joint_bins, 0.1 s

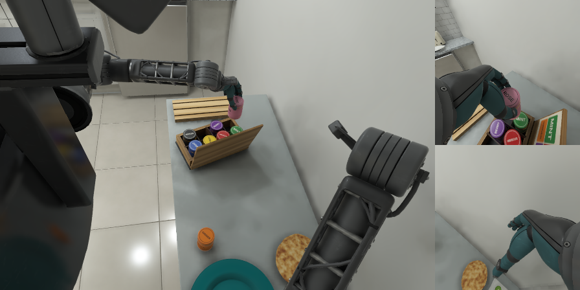R joints 64 7 -35 89 31 -98 30, 630 -18 485, 5 9 -99, 97 25 7, 96, tips 15 -12 123, 21 106 124, 4 106 125, -13 107 122. L joints -13 57 8 116 21 -73 96, 501 497 237, 39 -16 -91, -40 -92 -1, 48, tips 15 -15 124, 24 -77 125, 6 -77 125, -10 -43 56. Torso joints 502. Base. Camera 255 -237 943, 16 60 -79, 98 -15 8

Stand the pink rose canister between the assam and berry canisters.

128 128 128 128 128 128 128 255 128 128 128 128 128 128 128 128 128 128 128 128 109 120 138 137 119 130 130 87 128 128 128 128 128 128 128 128 128 128 128 128 129 128 128 128
